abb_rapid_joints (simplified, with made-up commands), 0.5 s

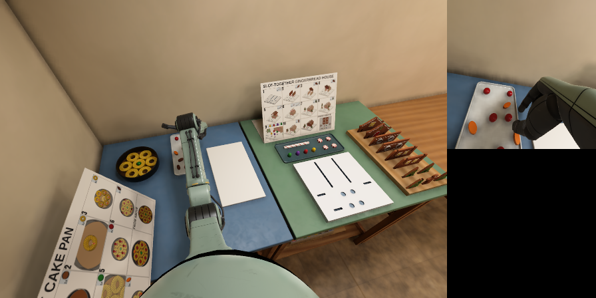R joints -17 35 78 -11 -77 29, 777 198 65, 2 12 -99, 98 -19 0, 10, tips 19 36 149, 21 78 150, 8 53 89, -13 48 79. Torso joints 668. Base. Camera 109 5 766, 67 5 -74, 7 -100 0
MoveAbsJ [-17.1,35.0,78.1,-11.5,-77.4,29.3], v10, fine, tool0;
g_MoveTo 10.5;
Set_thumb [19.0,35.5,149.1];
Set_index [20.8,77.5,150.4];
Set_middle [8.3,52.6,89.0];
Set_ring [-13.3,48.5,79.5];
Set_torso [667.9];
Set_base [0.0,0.0,0.0];

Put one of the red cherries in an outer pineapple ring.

MoveAbsJ [-17.9,35.9,74.6,-12.4,-74.8,30.7], v30, fine, tool0;
g_MoveTo 14.5;
Set_thumb [19.0,32.0,149.1];
Set_index [19.8,80.0,150.4];
Set_middle [8.3,52.7,89.2];
Set_ring [-13.3,48.2,79.4];
